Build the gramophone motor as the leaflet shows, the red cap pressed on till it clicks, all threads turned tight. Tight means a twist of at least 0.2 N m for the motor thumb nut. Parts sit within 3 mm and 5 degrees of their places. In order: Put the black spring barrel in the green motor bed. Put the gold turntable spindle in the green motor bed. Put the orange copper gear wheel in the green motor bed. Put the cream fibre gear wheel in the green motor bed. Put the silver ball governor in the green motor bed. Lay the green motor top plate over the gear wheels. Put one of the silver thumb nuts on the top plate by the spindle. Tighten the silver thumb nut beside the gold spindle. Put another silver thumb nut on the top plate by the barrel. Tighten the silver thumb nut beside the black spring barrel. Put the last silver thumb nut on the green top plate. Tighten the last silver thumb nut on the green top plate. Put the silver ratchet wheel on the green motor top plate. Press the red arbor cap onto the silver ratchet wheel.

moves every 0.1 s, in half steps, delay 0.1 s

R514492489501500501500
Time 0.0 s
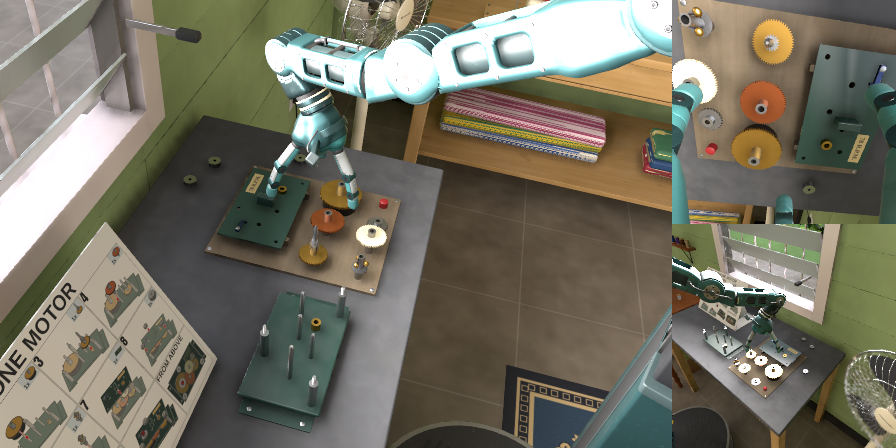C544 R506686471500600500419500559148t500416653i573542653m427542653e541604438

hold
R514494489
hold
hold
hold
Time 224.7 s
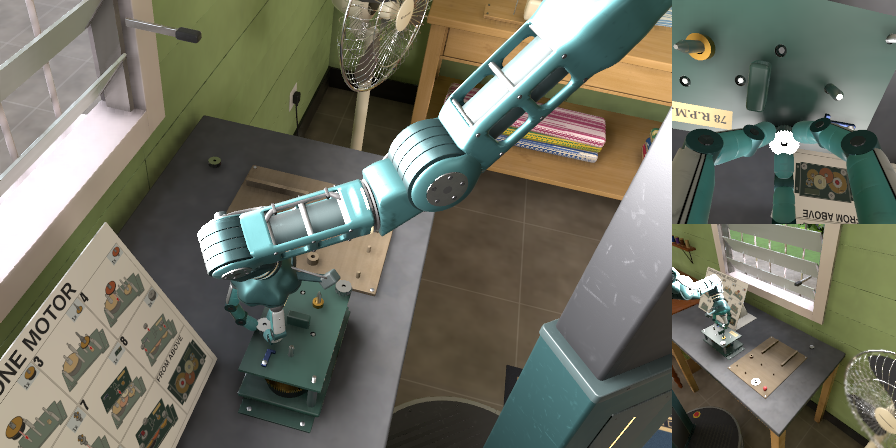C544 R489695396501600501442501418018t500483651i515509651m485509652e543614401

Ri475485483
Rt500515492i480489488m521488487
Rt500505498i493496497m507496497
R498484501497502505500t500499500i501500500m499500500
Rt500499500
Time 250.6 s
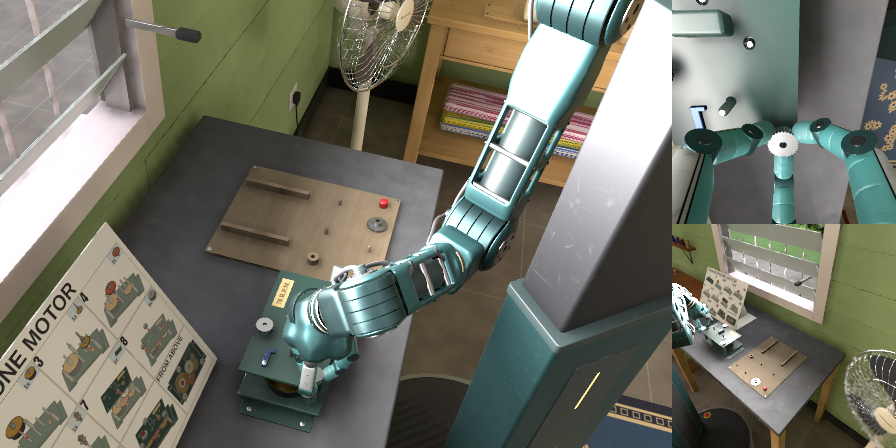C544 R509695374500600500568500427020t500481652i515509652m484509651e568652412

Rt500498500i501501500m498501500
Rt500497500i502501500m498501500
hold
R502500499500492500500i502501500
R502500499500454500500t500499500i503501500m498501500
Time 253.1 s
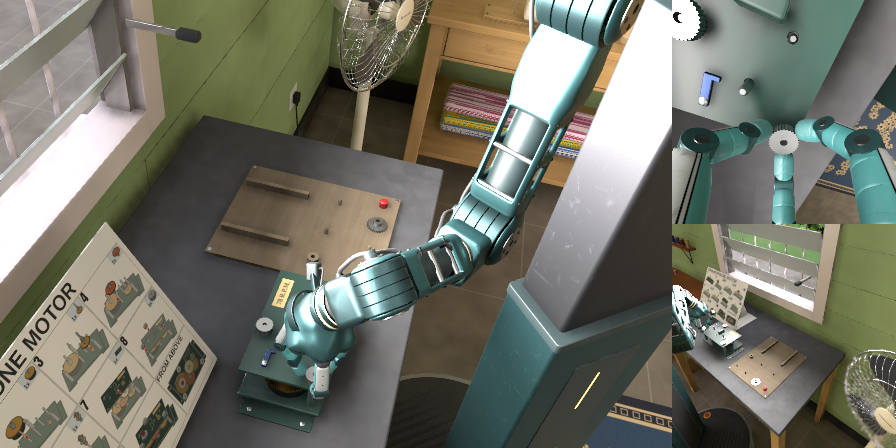C544 R509694374501600500596499472025t500479652i518510652m482510652e572655418

R503502501499396503500t500502501i499499501m501499501
R503502501498436501500t500504501m503498501
R503502501498484501500i497498501
R504504501500542500500t500503498i496498498m504498498
R504504501500588500500t500507496i490494495m510494495
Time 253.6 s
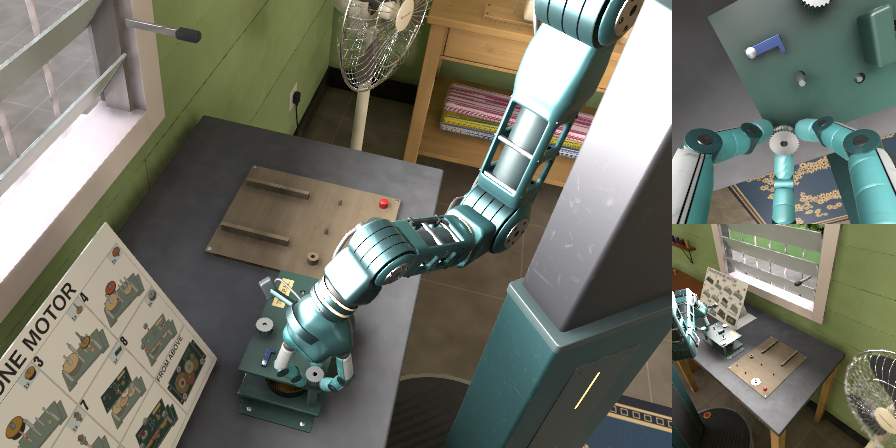C544 R509694375500600500592500538023t500480653i517510653m483510653e576656424

R504502499500608500500t500507497i492495496m508495496
R502500499500610500500t500509497i490494495m510494495
R502500499500610500500t500513494i485491491m515491491
R503500501502604499500t500511495i487492493m513492493
R503498501502566499500t500503498i496497498m504497498
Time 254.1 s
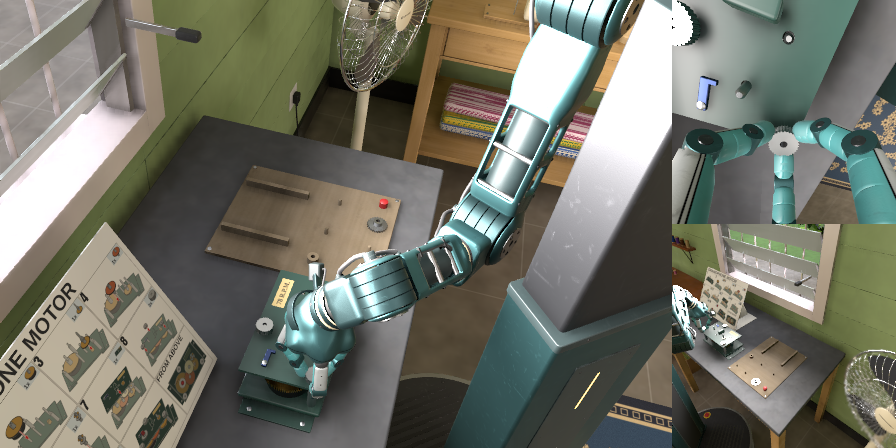C544 R509694375500600499586499449019t500482652i515509652m484509652e570654415

R502496499502516499500t500499500i501500500m499500500
R503498501500458500500t500498500i501501500m499501500
R503498501500412500500t500498500i502501500m498501500
R505500503500392500500t500497500i501501500m497502500
R504502501500388500500t500497500i502501500
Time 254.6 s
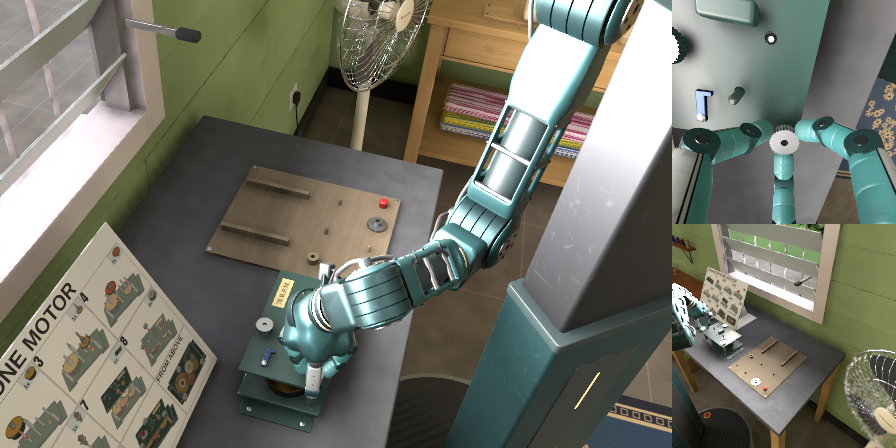C544 R509694374501600500588499452024t500480652i518510652m483510652e570654415

R503502501498388501500i502501500m497501500
R503502501499398503500t500502501i498499501m501499501
R503502501499436503500t500504501i496498501m503498501
R503504501498484501500i496498500
R504504501498542501500t500503499i496497498m504498499
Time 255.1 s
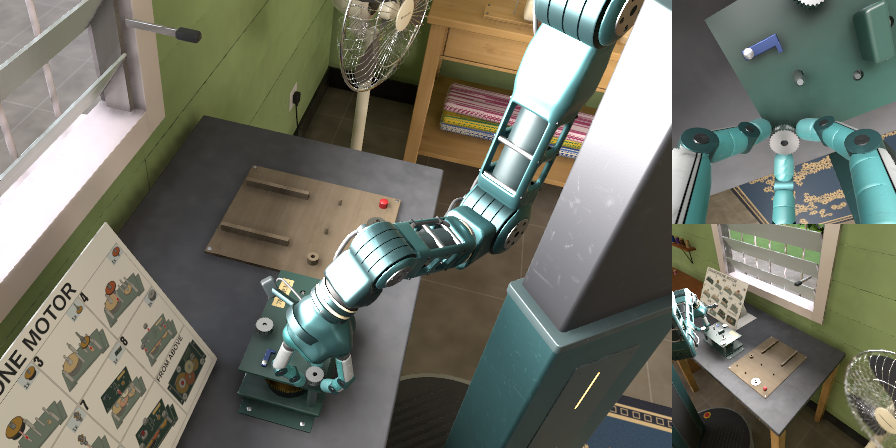C544 R509694374500600501592500539025t500479653i518510653m481511653e576656424

R504504501500588500500t500507497i490494495m509495495
R504502499500608500500t500502500i499499500m502499500
R504500499500610500500t500501500i499500500m501499500
R502500499500610500500t500504499i495497498m505497498
R502500499500604500500t500505498
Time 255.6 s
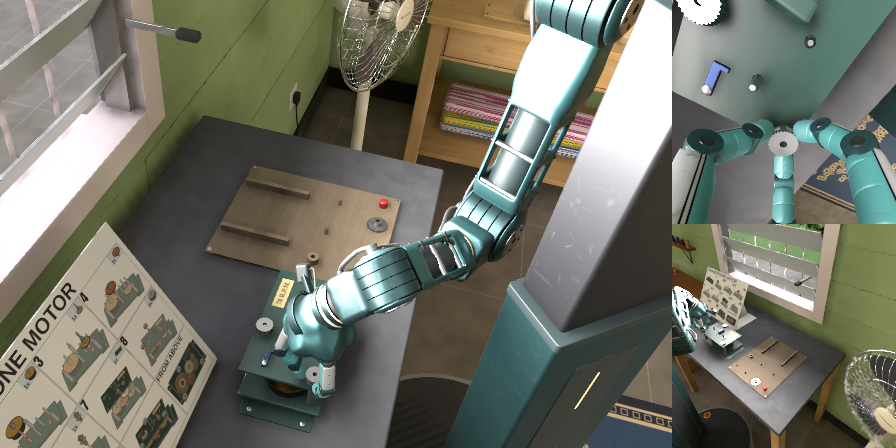C544 R509694375500600500595500468022t500481653i516509653m483510653e572655418

R502500499502566499500t500501499i498499499m502499499
R502498499502524499500t500499500i501500500m499500500
Rt500498500i501501500m498501500
Rt500497500i502501500m498501500
Rt500497500i502501500m497502500
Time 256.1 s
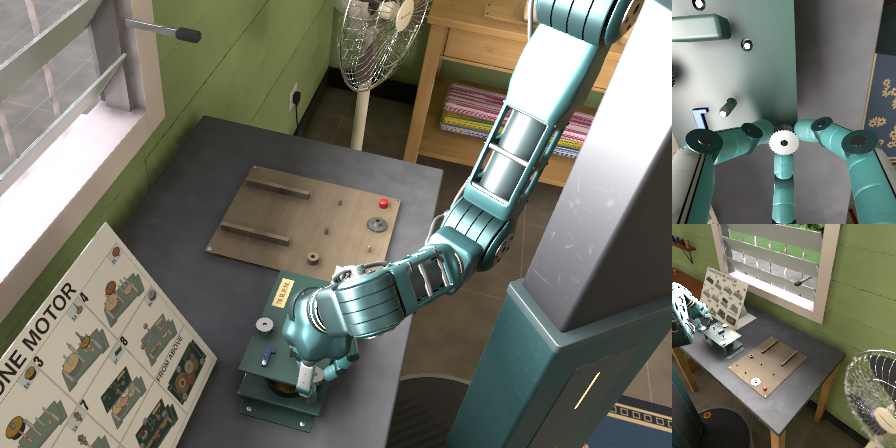C544 R509694374500600500567500426024t500480653i518510653m482510653e567652411

Rt500495500i504502499m496502500
Rt500497500
hold
R505502503500496500500
R505502503500458500500
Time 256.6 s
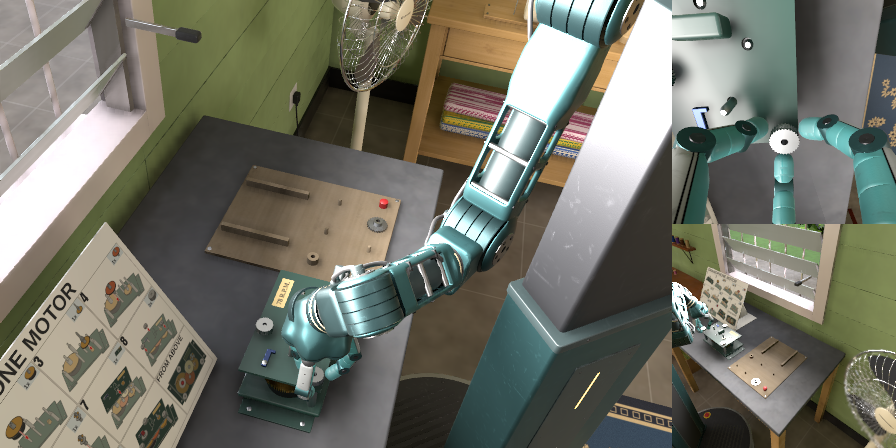C544 R509694374500600500567500426033t500475653i521512652m479512653e567652411

R504502501500414500500
R505500503500394500500
R503500503499390503500
R503502501499390503500
R503502501498396501500t500503500i499499501m502499500
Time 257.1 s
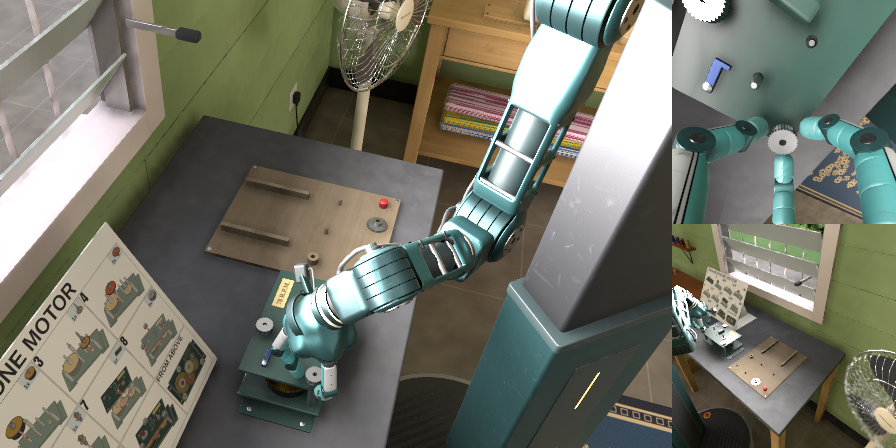C544 R509694375501600500600499490033t500475653i522513652m478512653e574655420

R501502502498432501500t500506500i496498501m505497500
R501502502499478503500i496498500
R504502501500536500500t500504500i495497500m505497500
R506502500500584500500t500505498i493496497m506497497
R504502499500608500500t500509496i489494495m510494495
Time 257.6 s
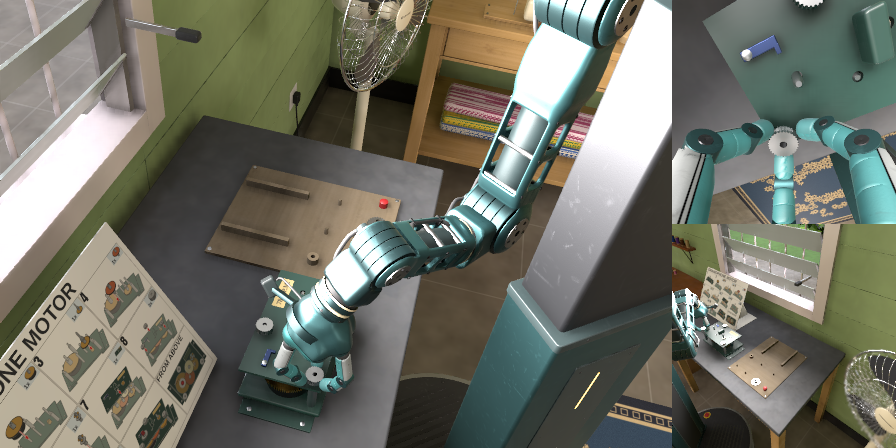C544 R509694375500600500596500529024t500480653i518510653m482510653e576656424

R502502499500612500500t500511495i489494494m511494494
R503500501500610500500t500509495i491495495m509495495
R503500501502606499500t500507497i493496497m507496497
R503498501502570499500t500502499i498499499m503498499
R503498501503522501500t500499500i501500500m499500500
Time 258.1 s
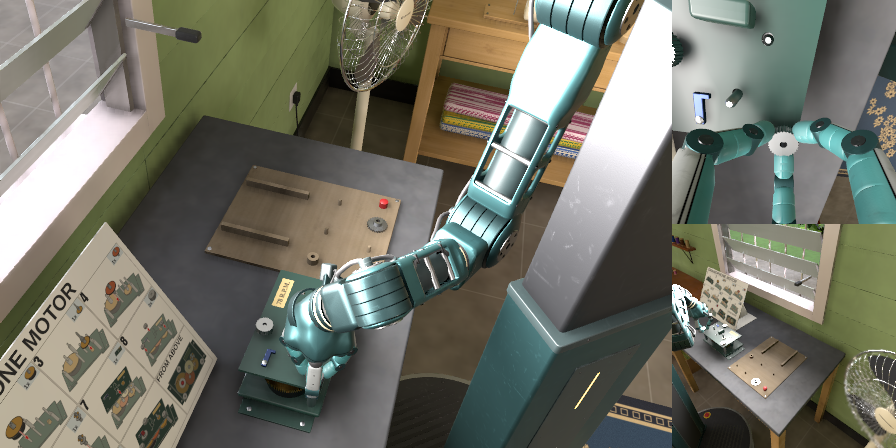C544 R509694375500600500571500429020t500482652i516509652m484509652e568652412

R503498501500462500500t500498500i501501500
R503500501500414500500t500498500i501501500m498501500
R505500503500394500500t500497500i501501500m498501500
R504500501500388500500t500496500i503502500m496502500
R503502501498388501500
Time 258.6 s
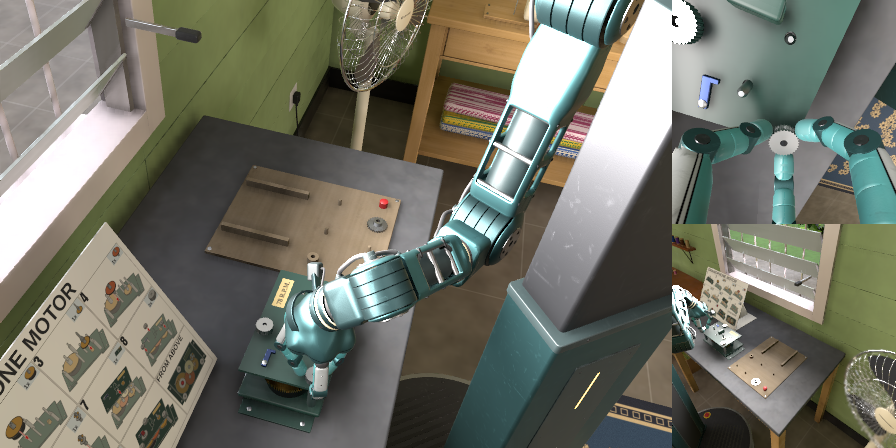C544 R509694375501600500595499469025t500479652i518510652m482510652e572655417

R503502501499394503500t500502500i498499500m502499500
R503502501499432503500t500505500i496498500m504498500
R502502499498480501500
R504504501498536501500t500501499i498499499m502499499
R504504501500584500500t500506497i491495495m509495495
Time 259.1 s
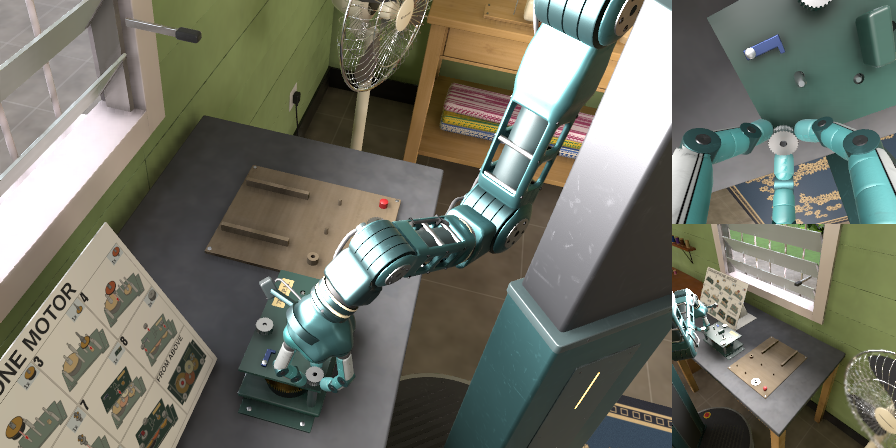C544 R509694375500600501592500539023t500480652i517510652m482510652e576656424

R504502499500606500500t500510495i487492493m514492493
R502500499500610500500t500514494i484491491m517490491
R502500499500612500500t500518491i479488487m522487487
R502500499500606500500t500515493i482489489m518489489
R503498501503570501500t500505498i493496497m507496497
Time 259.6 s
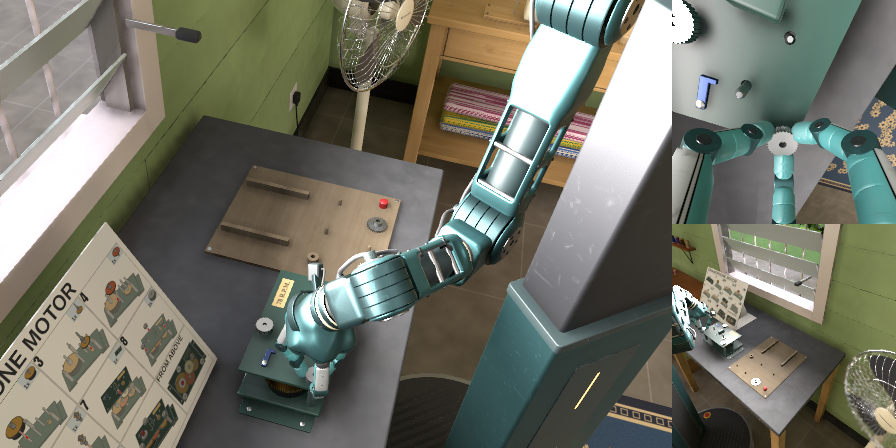C544 R509695375500600499587499450019t500481651i515508651m485509651e571654415

R503496501502522499500t500499500i501500500m499500500
R503498501500464500500t500498500i501501500m499501500
R503498501500416500500t500498500i502501500m498501500
R503500503500392500500t500497500m498501500
R503502503500388500500
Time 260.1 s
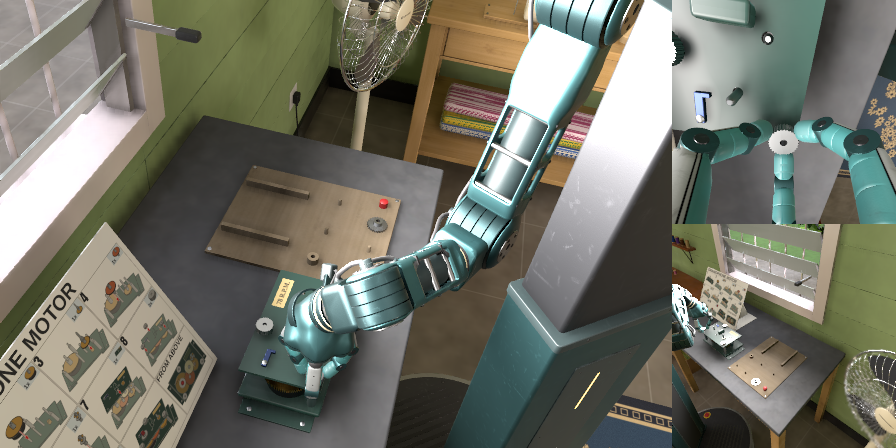C544 R509694374500600500587500450024t500479652i517510652m483510652e570654415

R503502501500390500500t500499500
R502502499498394501500t500501501i500500501m501500501
R502502499499430503500t500503501i498499501m503498501
R503502501499480503500t500504501
R505504503498538501500t500501499i498499499m502499499
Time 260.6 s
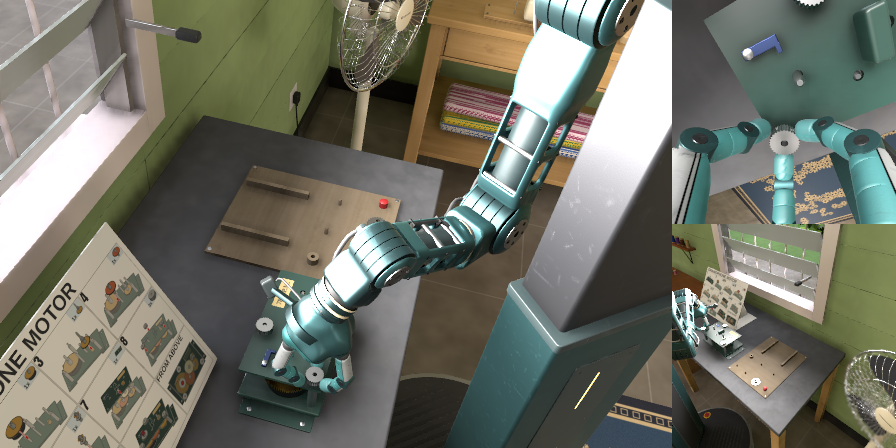C544 R509694374500600501592500539025t500478652i517510652m482510653e576656424

R504504501499584498500t500505497i492495495m508495495
R504502499500606500500t500502500i499499500m502499499
R502500499501610502500t500503499i498499499m504498498
R502500499500610500500t500509496i490494495m511494495
R502500499502606499500t500510495i487493493m513492493
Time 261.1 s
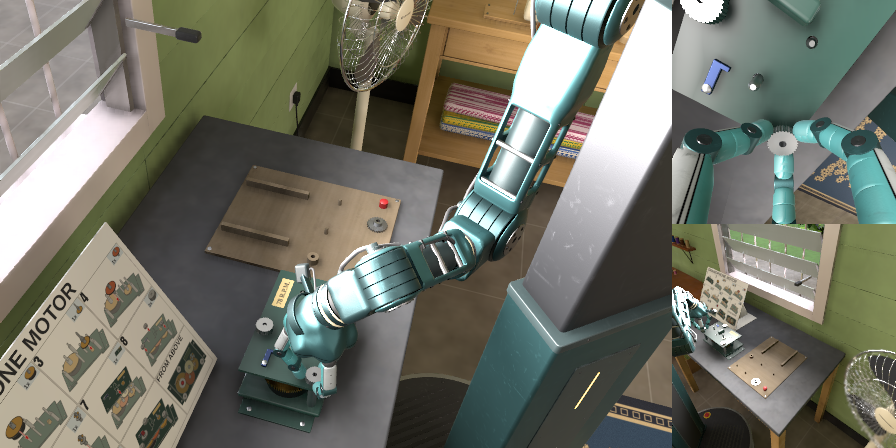C544 R509694375500600500595500469022t500480653i516509652m483510652e573655418

R503498501502570499500t500503499i496497498m504497498
R503498501502528499500t500498501i501501501m499501501
Rt500497501i502501501m498501501
R503498501500500500500t500497500i502501500m498501500
R503500501t500497500i502501500m497502500
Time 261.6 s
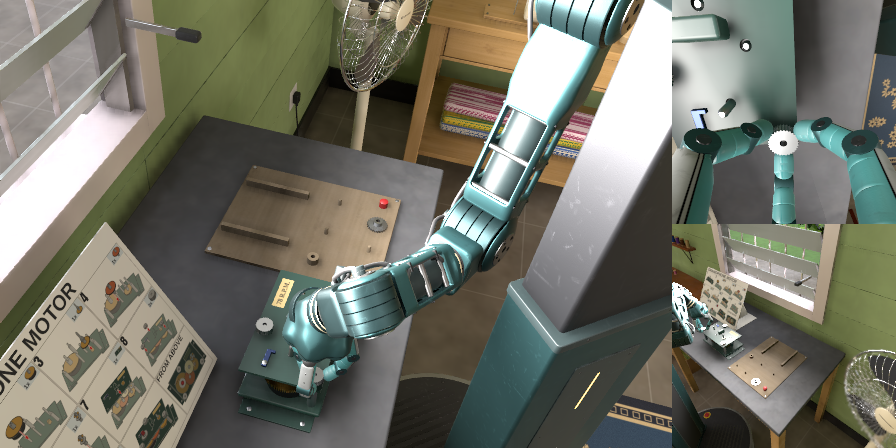C544 R509694374500600500567500426023t500479653i517510653m483510653e567652411

Rt500497500i503502500
Ri503502500m497502500
R504502501500478500500
R504502501500436500500
R504502501500402500500
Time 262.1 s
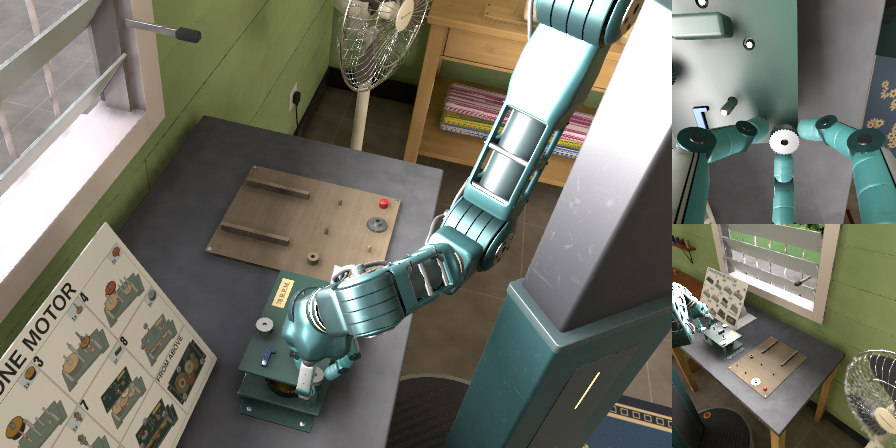C544 R509694374500600500572500430031t500476653i520512652m479512653e568653412

R503500503500390500500
R503500503498390501500
R503502501499390503500i501500500
R503502501499410503500t500505500i496498500m505497500
R501502502499454503500
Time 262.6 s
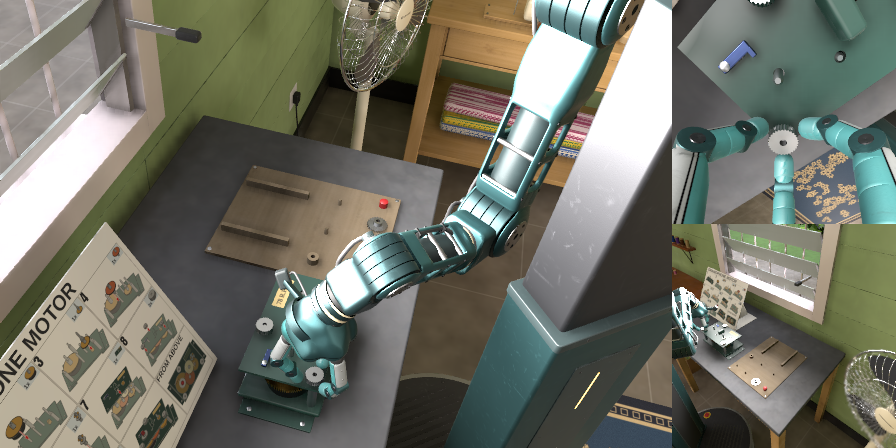C544 R509694375501600501598499521032t500475653i521512652m479512653e576656423

R503504501498508501500t500505500i496498500
R504504501499562498500t500503499i497498499m503498499
R504502501500598500500t500507497i492495496m509495495
R502500499500610500500t500511495i487493493m514492493
R502500499500612500500i487493493m514492492
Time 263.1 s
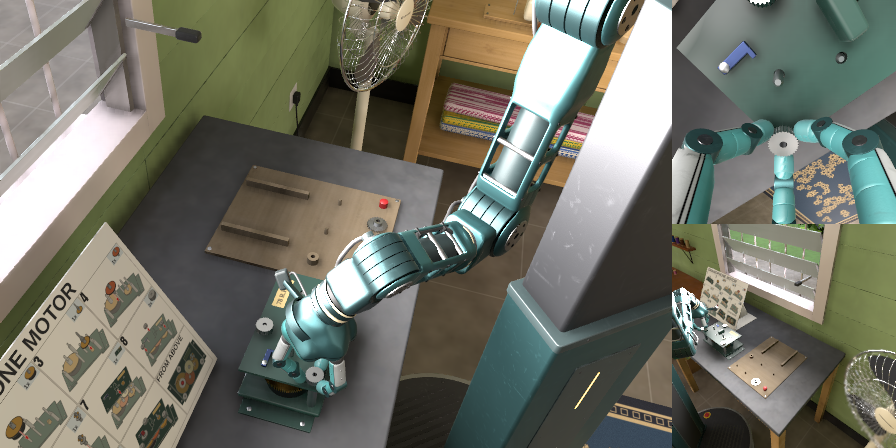C544 R509694375501600500600499500021t500481652i516509652m483510652e575656421

R502500499500610500500t500511495i487492493m514492492
R503498501503590501500t500506497i493496496m508495496
R503496501503546501500t500501500i499500500m501500500
R503496501500492500500t500499500i501500500m499501500
R503498501499438498500t500498500i501501500m499501500
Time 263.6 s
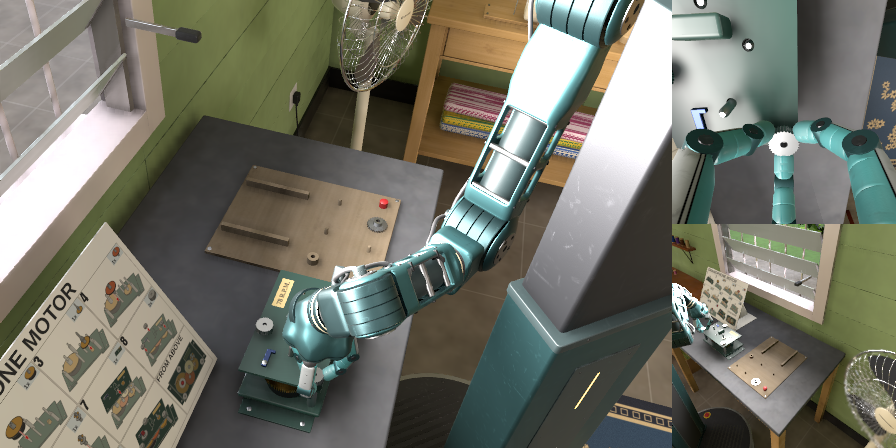C544 R509694375499600500568501426021t500481652i516509652m484509652e568652412

R503500501500402500500t500498500i501501500m498501500
R504502501500390500500t500497500i502501500m497502500
R504502501500388500500t500497500
R503502501498388501500i502501500m498501500
R501502502499410503500t500504500i497498500m503498500
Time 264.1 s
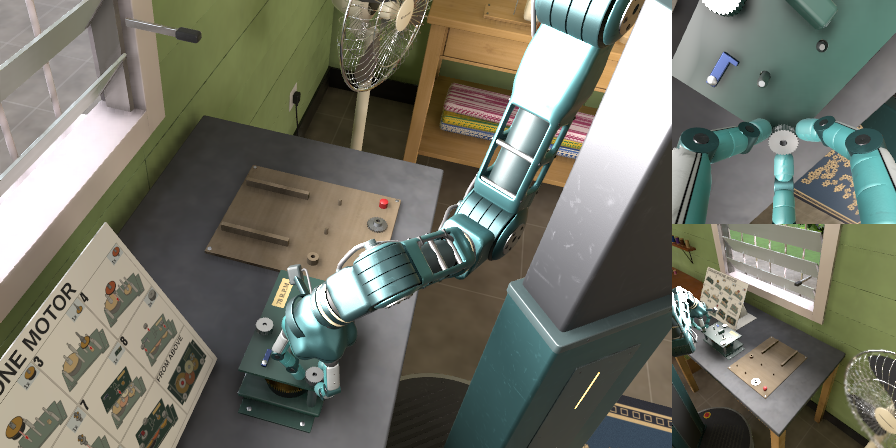C544 R509694375501600501600499500028t500478652i519511652m481511652e574656421

R503502501499454503500
R504502501498508501500
R504502501498562501500t500501499i498499499m502499499
R504504501500598500500t500505497i493496496m508496496
R504502499500610500500t500509495i489493493m512493493
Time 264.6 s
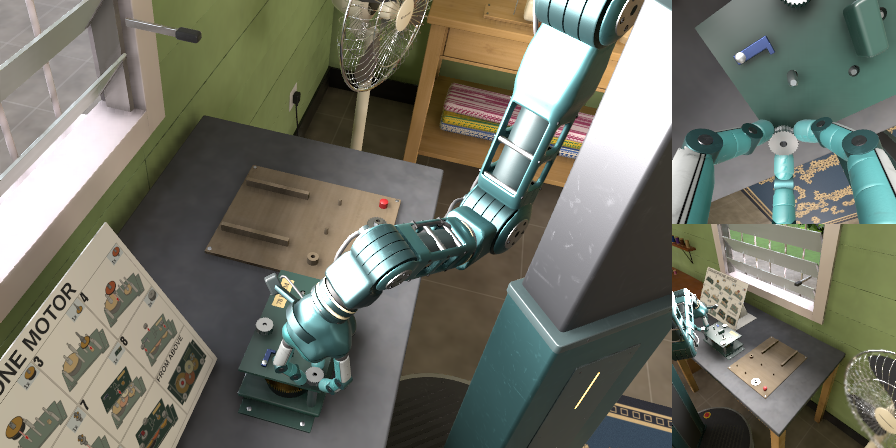C544 R509694375500600500598500520023t500480652i516509652m482510652e576656423

R502500499500612500500t500512494i487492492m514492492
R502500499500612500500t500516492i481489489m520489488
R502498499502590499500t500509496i489494494m511493494
R502496499502546499500t500500501i499500500m501500500
R502496499500492500500t500498500i501501500m499501500
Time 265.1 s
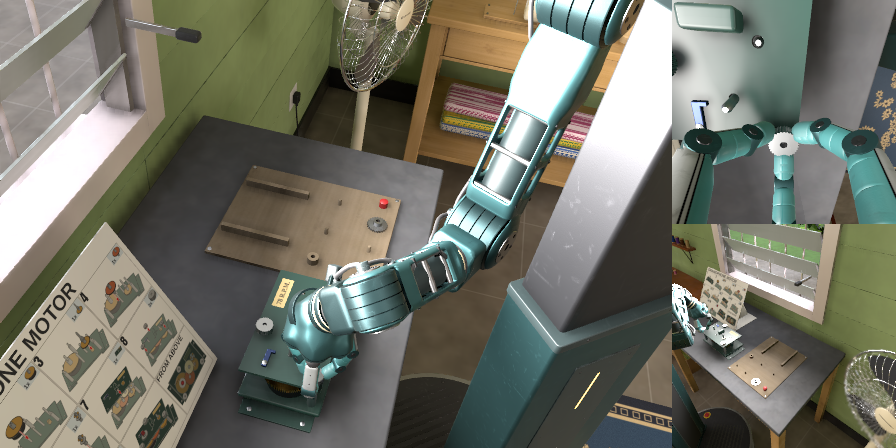C544 R509695375500600500572500430019t500482651i515509651m484509651e568653412

R503498501500436500500t500498500i501501500m498501500
R503500501500402500500t500497500i501501500m498501500
R503502503500390500500t500498500i501500499m498501500
R503502501498388501500
R503502501498390501500t500499500i502501500m499501500
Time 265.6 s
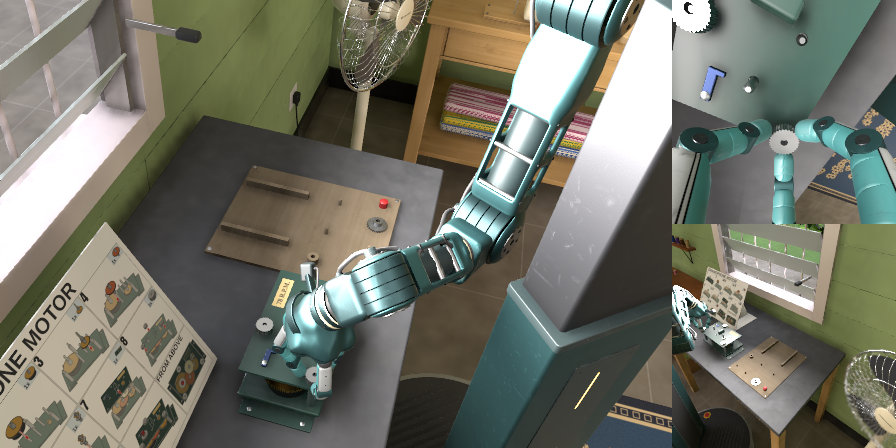C544 R509694375501600501599499490026t500478652i518510651m482511651e574656421

R503502501499412503500t500503501i499499502m502499501
R503502501499454503500t500503501
R504504501498508501500t500504501
R504502501500562500500t500501499i498499499m501499499
R504502501500598500500t500505497i493496496m507496496
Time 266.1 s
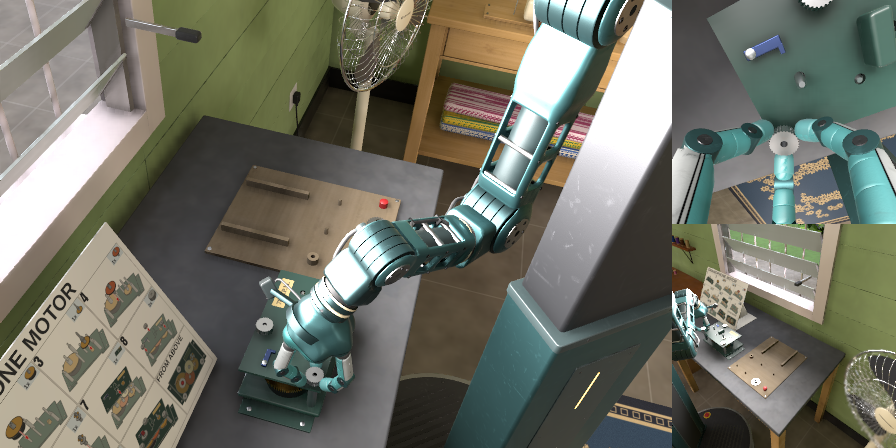C544 R509694375500600500596500529023t500481653i517510653m482510652e576656423

R504502499500610500500t500509495i489493493m511494494
R502500499500612500500t500512494i486492492m514492492
R502500499500612500500t500516492i481489488m520488488
R502498499500590500500t500509496i489494494m511493494
R502496499502546499500t500500501i499500500m501500500
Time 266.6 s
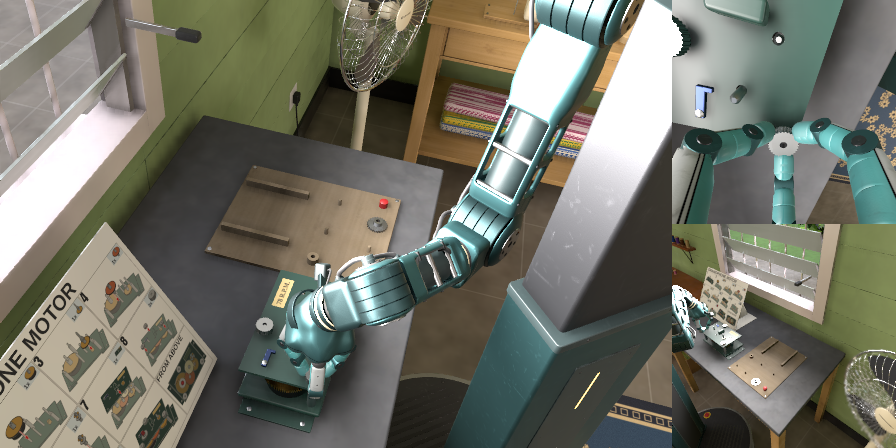C544 R509695375500600499581500441019t500482651i515509651m484509651e570654414

Rt500498500i501501500m498501500
Rt500498500i502501500m498501500
R503500501500500500500t500498500m498501500
Rt500498500i501501500m498501500
Rm499500500
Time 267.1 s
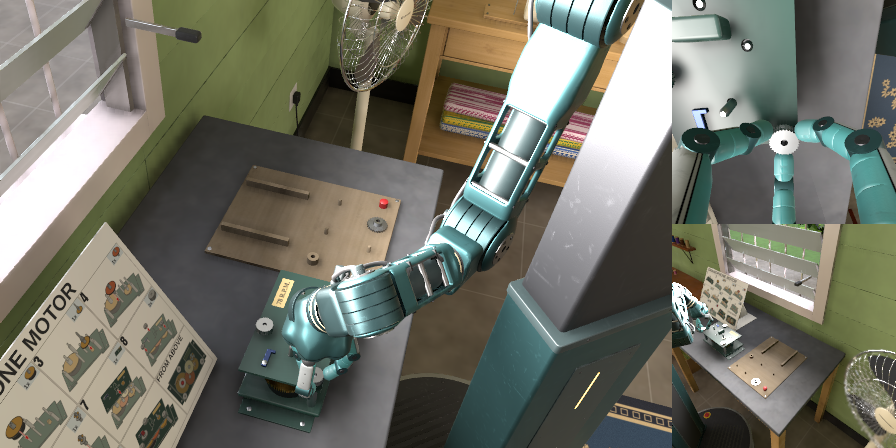C544 R509694375500600500567500426025t500479652i518510651m482511651e567652411

R503500501500478500500
R504500501500434500500t500499500i501501500
R504502501500402500500
R505502503500392500500
R503500503498390501500t500499501i501501501m499501501
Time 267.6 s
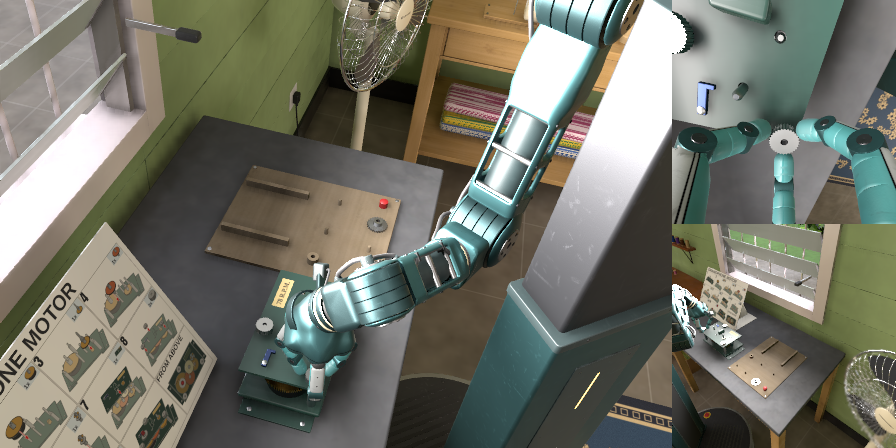C544 R509694374501600500592500460027t500478652i519511652m481511651e571654416

R503500501498390501500t500498501i502501501m498501501
R501502502499410503500t500503501i497498501m502499501
R501504502499454503500t500505500
R504504501498508501500t500505500m504498500
R504502501500562500500t500502499i498499499m502499499
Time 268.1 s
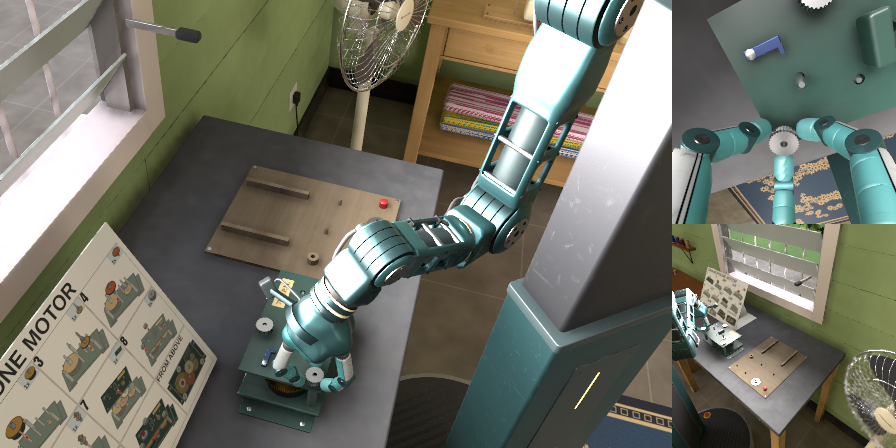C544 R509694375500600501592500540025t500479653i518510653m481511652e576656424

R504502501500598500500t500505497i493496496m507496496
R504502499500610500500t500509495i489494493m511494494
R502500499500612500500t500511495i487493493m513493494
R502500499500612500500t500514493i483490490m517490491
R502498499501590502500t500508496i490494495m509494495
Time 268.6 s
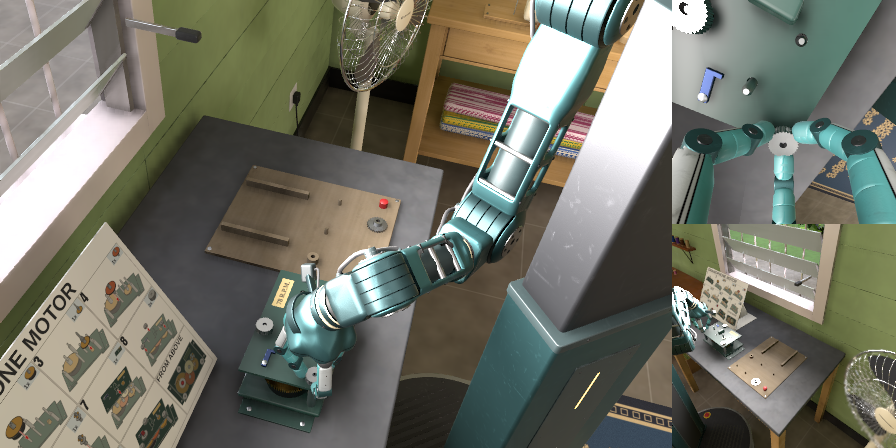C544 R509695375501600500591499459019t500482651i515509651m484509651e572654417

R502496499503546501500t500501500i499500500m501500500
R502496499502492499500t500498500i501501500m499501500
R503498501499436498500t500498500i501501500m498501500
R503500501499400498500t500498500i501501500m498501500
R503500503500390500500t500498500i501501499m497501500
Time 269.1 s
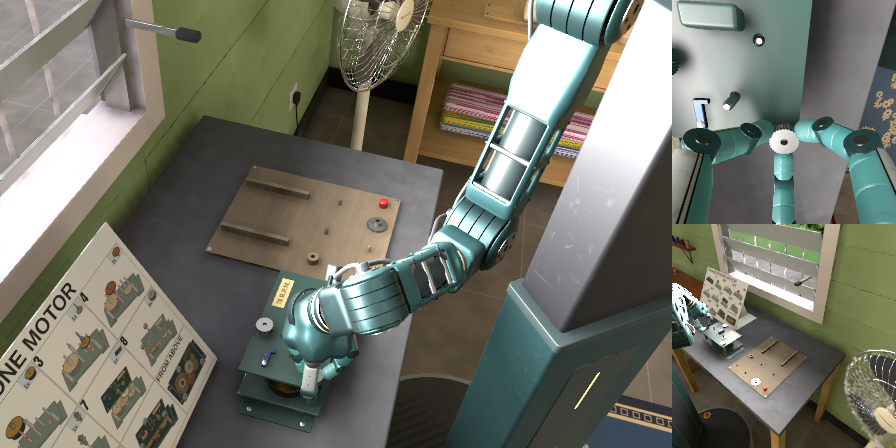C544 R509694374500600500581500442023t500480652i517510652m483510651e569653414

R503500501499390503500
R503502501499390503500t500498500i502501500
R503502501499412503500t500503501i498499501m502499501
R503502501498454501500i498499501
R504504501500508500500t500504501
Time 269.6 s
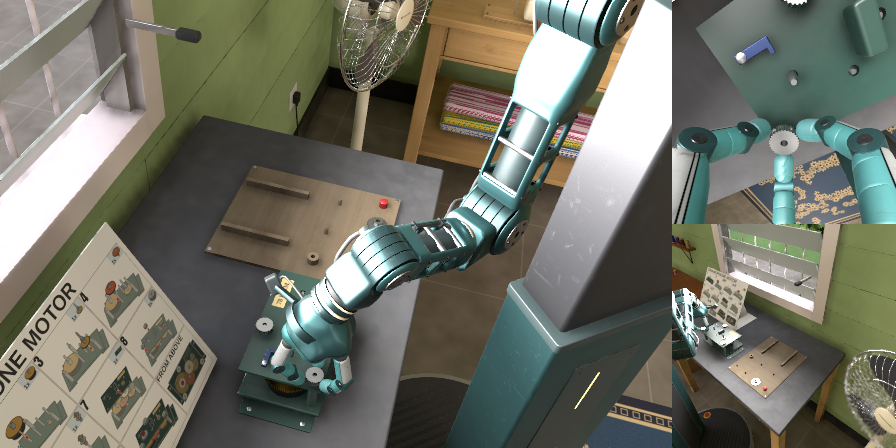C544 R509694375500600501594500535027t500478652i519511652m481511652e576656424

R504504501500562500500t500502499m502499499
R504504501500598500500t500506497i492496496m508495496
R504502501500610500500t500511494i486492492m514492492
R502500499500610500500t500513494i486492492m515492492
R502500499500612500500t500513494i485491492m515491492
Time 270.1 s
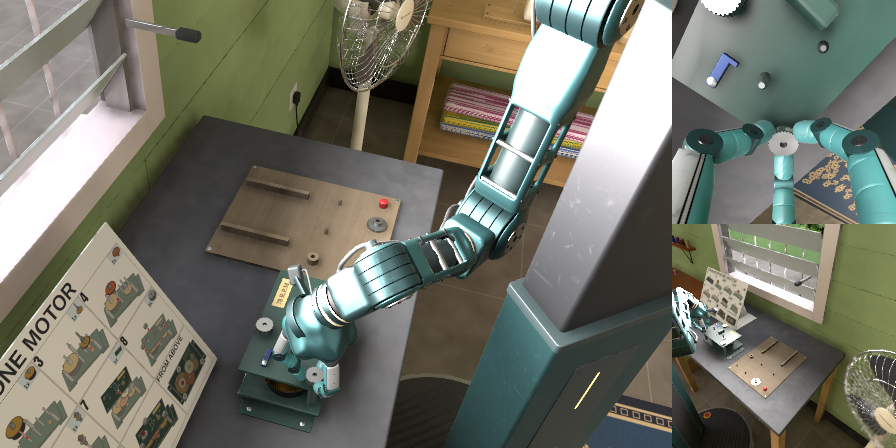C544 R509695375500600500595500469019t500482652i515509651m484509651e572654417

R502498499500590500500t500507497i492495496m508495496
R502496499503546501500t500501500i499500500m501500500
R502496499502492499500t500498500i501500500m499501500
R502498499500436500500t500498500i501501500m498501500
R503500501498402501500t500498500i501501499m498501500
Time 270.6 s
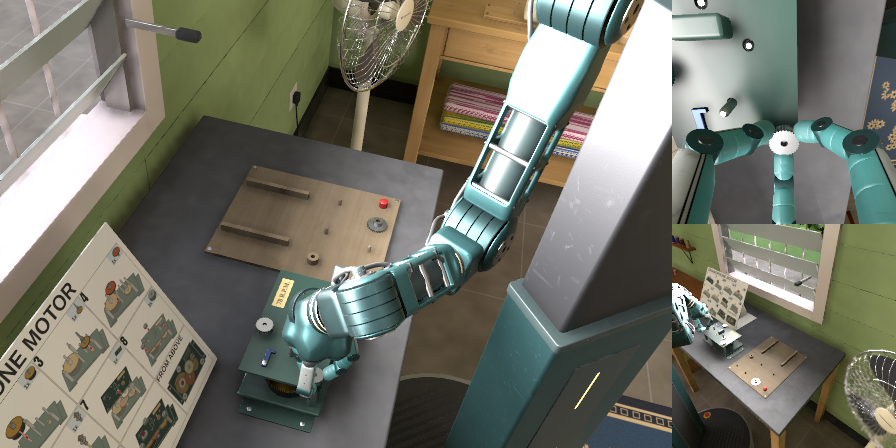C544 R509694374500600501571500430022t500481652i517510652m483510652e568653412

R505502503500390500500t500497500i501501499m497502500
R505502503500388500500m499501500
R503502501498390501500t500498500m499501500
R501502502499410503500t500504500i498499501m502499501
R501502502499454503500
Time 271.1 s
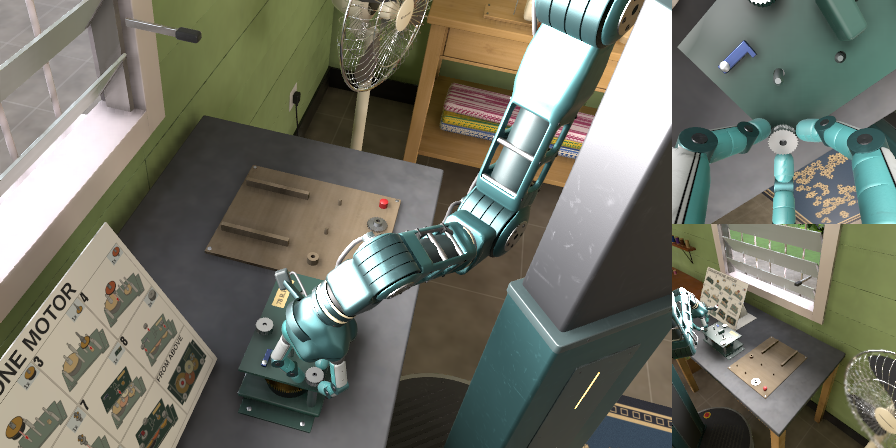C544 R509694375501600501598499521028t500477652i519511651m481511651e576656423

R504502501498508501500m503498501
R506502500499564498500i498499499m503499499
R504502501500598500500t500506497i492496496m509495496
R503502501500610500500t500511495i487493493m513492493
R502502499500610500500t500513493i486492492m515491491
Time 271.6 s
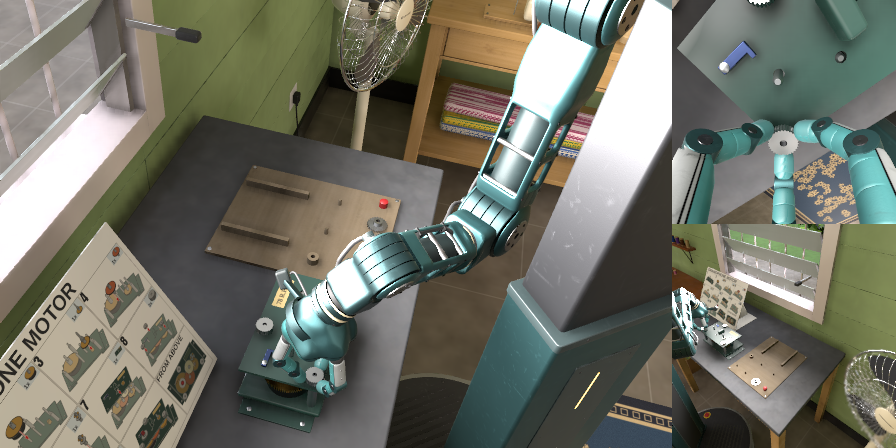C544 R509694375500600500600500500021t500481652i516509651m483510652e575656421

R502500499502612499500t500514493i485491491m516490490
R503500501502590499500t500507497i491495496m509495496
R503498501501546502500t500500501i499500500m501500500
Rt500498500i501500500m499501500
R503498501500500500500t500498500i501501500m498501500
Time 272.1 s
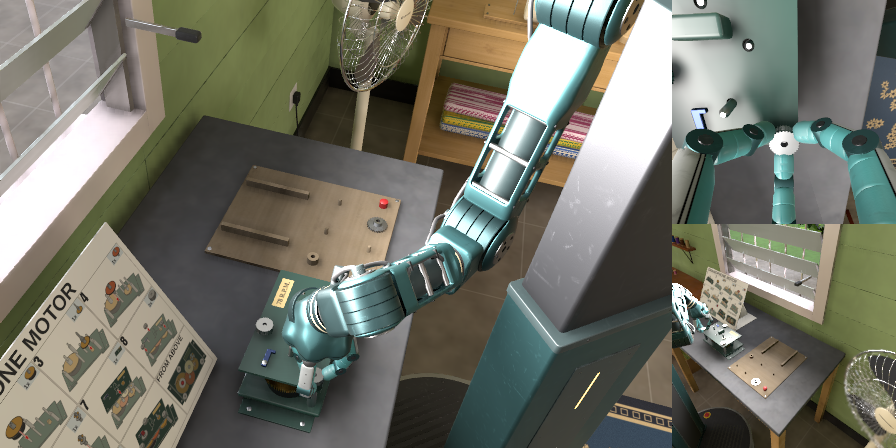C544 R509694375500600500568500426020t500482652i516509651m484509652e568652412

Rt500498500i502501500m498501500
Rt500497500i502501500m498501500
hold
R504502499500480500500t500498500m498501500
R504502499500436500500t500498500i502501500
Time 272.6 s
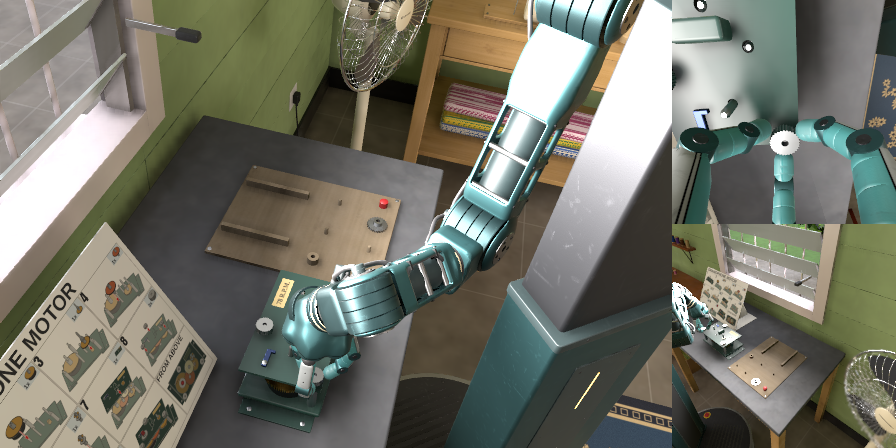C544 R509694375500600500569500427028t500478652i519511652m481511652e568653412

R504502501500402500500
R505502503500390500500
R503500503500388500500i501501501
R503500501499388503500
R500502500499410503500t500504501i497498501m504498501
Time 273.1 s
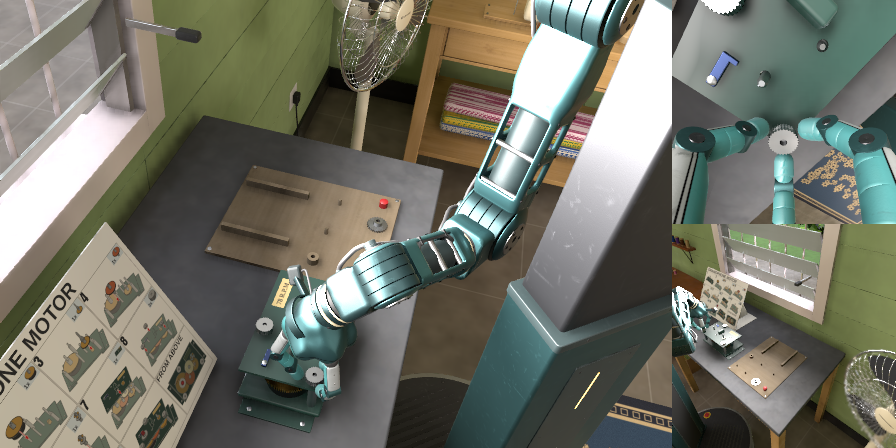C544 R509694375501600501600499500031t500476652i520512652m479512652e574656421

R503504501499456503500m504498500
R503504501498508501500t500504500i495497500m504498500
R504502501497562499500t500503499i496498499m504498499
R504502501500598500500t500508496i490494495m510494495
R504502499500610500500t500511495i486492492m515492492
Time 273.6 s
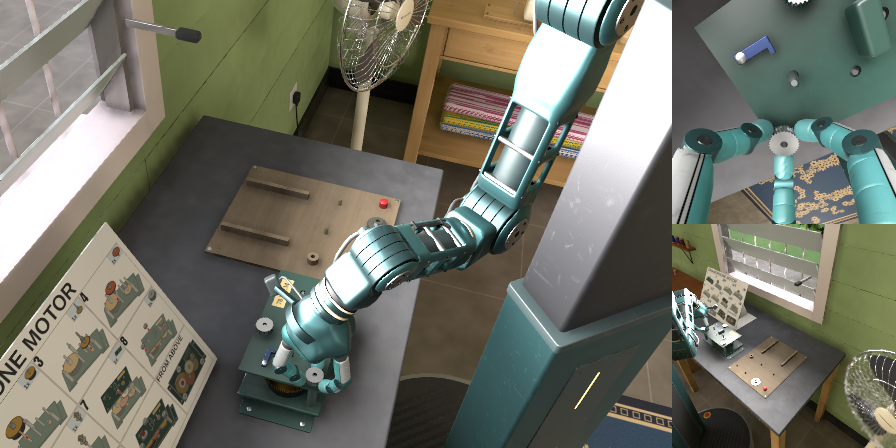C544 R509694375501600500598500520023t500480652i517510653m483510653e576656423

R502500499500612500500
R502500499502612499500t500512495i486492492m515491492
R502498499502592499500t500506497i492495496m508495496
R502496499503546501500t500501500i499500500m501500500
R502496499500492500500t500499500i501500500m499501500
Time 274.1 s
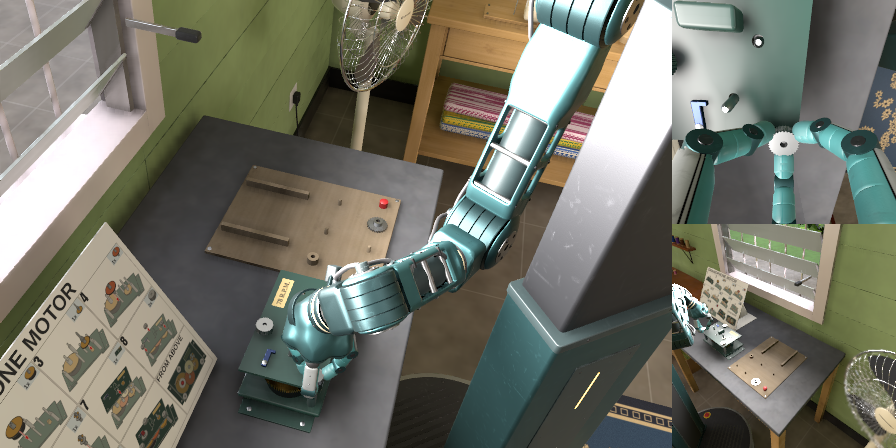C544 R509695375500600500571500430019t500482652i515509652m484509652e568653412

R502498499500436500500t500498500i501501500m499501500
R503500501500402500500t500498499i501501499m498501499
R505502503500390500500t500497500i501501499m497502500
R503502503500390500500
R503502501498390501500i502501500
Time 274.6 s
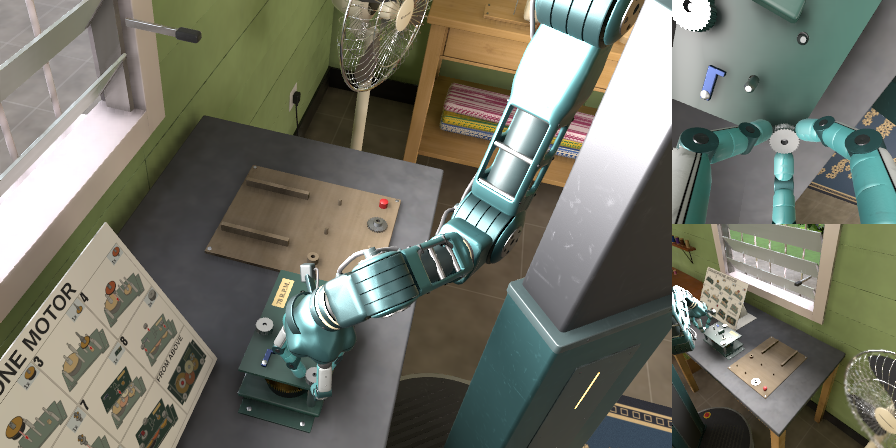C544 R509694374501600500598499480025t500479651i518511652m482510652e573655419

R503500501499410503500t500503501i497498501m503498501
R503502501499454503500i497498501
R503504501500508500500t500504500
R504504501499564498500t500504498i495497497m506497497
R504502501500598500500t500505497i493496496m508496496
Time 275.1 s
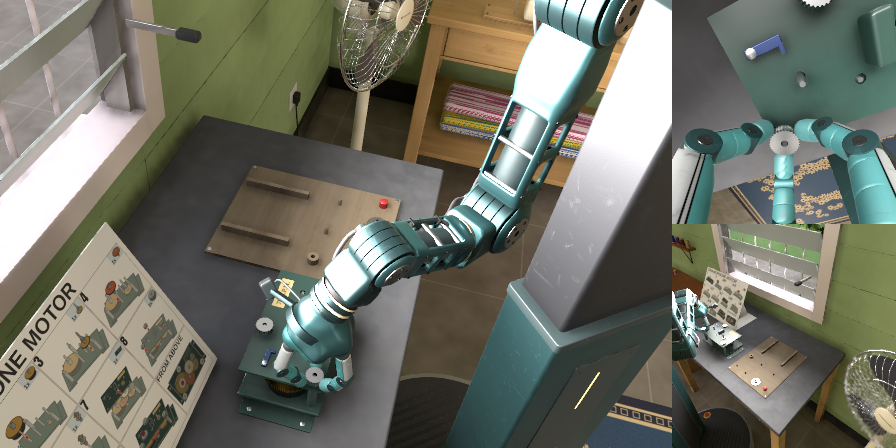C544 R509694375500600500594500535023t500481653i517510653m483510653e576656424

R502502499501610502500t500505497i493496496
R502500499500610500500t500508496i491494495m510494494
R502500499500612500500t500512495i485491492m515491491
R502498499502592499500t500506498i492495496m509495496
R503498501502546499500t500501500i499500500m500500501
